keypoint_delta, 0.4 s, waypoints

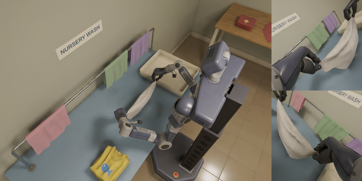R 189 1245 1079, -31 95 -8, -95 -31 3, 0, tips 16 38 125, 25 50 126, 4 46 125, -10 43 56, -22 42 51. L -66 1213 723, -11 90 41, 23 43 -87, 0, tips 15 -35 125, 24 -49 125, 8 -49 126, -10 -43 56, -22 -42 51. Base. Camera 2218, 2 79 61, 100 -3 0

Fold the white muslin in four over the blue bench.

R534541469504502500496500500t502520492i496490496m501492496r500500500l501499501 L532511478500500498500500498t502477492i497509496m497511494r500500500l500500500 B500501500
